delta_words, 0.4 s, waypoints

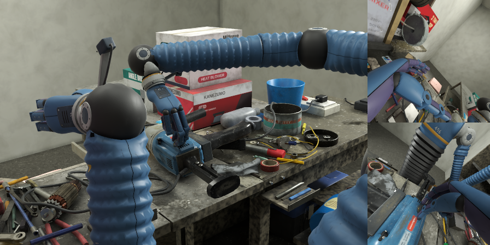R -33 392 981, 13 99 4, 44 -2 -90, 23, tips 15 22 144, 23 59 143, 7 59 142, -9 31 70. L -197 197 708, 2 17 99, 99 -15 1, 116, tips 15 27 139, 23 -111 142, 6 -111 142, -11 -111 137. Camera 510, -1 33 94, 100 4 0

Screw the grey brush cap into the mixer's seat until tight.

R right 1 tipaway 1 cw 8 close 4t500501500i500496500m500496500r500500500 L right 0 tipaway 0
